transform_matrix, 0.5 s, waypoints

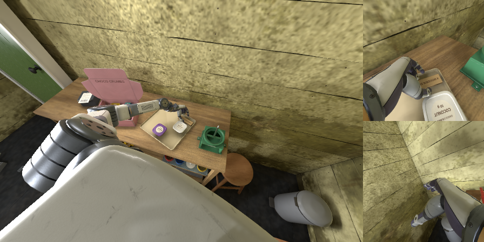R 327 -483 397, 87 32 -36, 44 -83 33, 96, tips 15 -12 123, 21 106 124, 4 106 125, -13 107 122, -28 104 102. L 558 327 51, -1 -50 -86, -100 2 0, 31, tips 15 -15 124, 15 -78 125, 6 -44 74, -10 -40 66, -21 -39 59. Base. Head 36 54. Camera 109 42 752, 47 34 -81, 58 -81 0
right matrix: 0.200 0.442 0.875 0.327 0.448 -0.835 0.320 -0.483 0.871 0.328 -0.365 0.397; gripper: 0.096; thumb: 0.015 -0.012 0.123; index: 0.021 0.106 0.124; middle: 0.004 0.106 0.125; ring: -0.013 0.107 0.122; little: -0.028 0.104 0.102
left matrix: -0.015 -1.000 -0.011 0.558 -0.864 0.018 -0.503 0.327 0.503 0.002 -0.864 0.051; gripper: 0.031; thumb: 0.015 -0.015 0.124; index: 0.015 -0.078 0.125; middle: 0.006 -0.044 0.074; ring: -0.010 -0.040 0.066; little: -0.021 -0.039 0.059
base: 0.000 0.000 0.000
head: 0.620 0.951

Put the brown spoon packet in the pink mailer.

right matrix: 0.199 0.442 0.875 0.327 0.448 -0.835 0.320 -0.483 0.871 0.328 -0.364 0.397
left matrix: -0.029 -0.999 -0.020 0.560 -0.869 0.035 -0.494 0.333 0.494 0.003 -0.869 0.022; gripper: 0.030; thumb: 0.015 -0.016 0.124; middle: 0.006 -0.043 0.074; ring: -0.010 -0.040 0.065; little: -0.021 -0.039 0.060
